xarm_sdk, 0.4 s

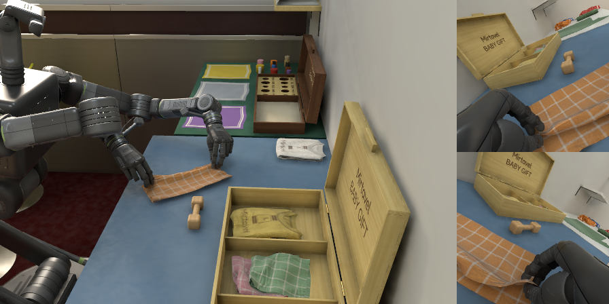R 434 -35 824, 37 -12 -92, 57 -75 33, 0, tips 16 43 122, 26 55 126, 6 54 124, -10 41 59, -21 40 53. L 633 98 824, -3 -41 -91, -51 79 -34, 3, tips 14 -38 125, 25 -55 127, 6 -57 126, -10 -42 58, -22 -41 54. Base. Camera 796 -1199 1561, -8 88 -47, 100 8 -1
right.set_servo_cartesian([433.5, -34.7, 824.2, 160.2, -12.1, 41.2])
right.set_gripper_position(0)
right.move_thumb(16.3, 42.9, 122.4)
right.move_index(25.9, 55.4, 125.7)
right.move_middle(5.9, 54.2, 124.3)
right.move_ring(-9.9, 41.5, 58.8)
right.move_little(-21.5, 40.2, 53.2)
left.set_servo_cartesian([633.1, 97.7, 823.9, -159.8, -13.5, -152.0])
left.set_gripper_position(27)
left.move_thumb(14.0, -38.0, 125.3)
left.move_index(24.9, -54.8, 127.0)
left.move_middle(6.5, -57.3, 126.1)
left.move_ring(-10.2, -41.7, 58.4)
left.move_little(-21.9, -41.3, 53.8)
base.move(0.0, 0.0, 0.0)

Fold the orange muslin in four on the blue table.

right.set_servo_cartesian([430.1, -29.7, 827.0, 166.7, -12.2, 39.9])
right.set_gripper_position(374)
right.move_thumb(14.5, 17.9, 124.1)
right.move_index(23.1, 75.5, 124.9)
right.move_middle(6.5, 76.1, 125.2)
right.move_ring(-9.8, 41.1, 63.9)
right.move_little(-21.8, 39.7, 58.3)
left.set_servo_cartesian([629.1, 103.4, 826.4, -166.5, -13.9, -150.0])
left.set_gripper_position(370)
left.move_thumb(14.9, -18.1, 124.7)
left.move_index(24.2, -75.0, 125.8)
left.move_middle(6.5, -74.3, 125.1)
left.move_ring(-9.5, -40.6, 65.6)
left.move_little(-21.3, -40.2, 58.0)
base.move(0.0, 0.1, 0.0)
